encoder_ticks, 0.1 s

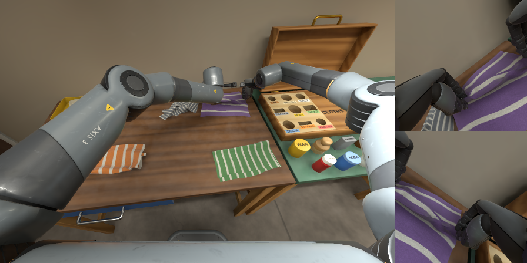R joints 78 50 -95 48 -85 32 -162, 762 -251 902, 4 -1 -100, 100 2 4, 0, tips 16 39 121, 24 53 125, 6 54 125, -13 55 122. L joints 95 8 -117 51 76 -44 88, 745 -64 906, 4 -1 -100, -99 -12 -4, 0, tips 17 -35 124, 24 -51 125, 6 -51 125, -13 -48 121. Torso joints 671. Base. Head 0 52. Camera 126 0 1419, 62 0 -79, 0 -100 0
2931,2613,967,2598,1079,2415,204,0,16,39,121,24,53,125,6,54,125,-13,55,122,3123,2144,714,2624,2909,1545,3051,0,17,-35,124,24,-51,125,6,-51,125,-13,-48,121,671,0,0,2048,2049,2640

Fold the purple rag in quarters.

2933,2617,971,2598,1086,2426,194,49,15,12,123,27,81,126,6,79,126,-15,78,121,3138,2182,725,2673,2891,1566,3083,0,21,-67,110,22,-32,116,6,-42,120,-13,-48,121,671,0,0,2048,2051,2639
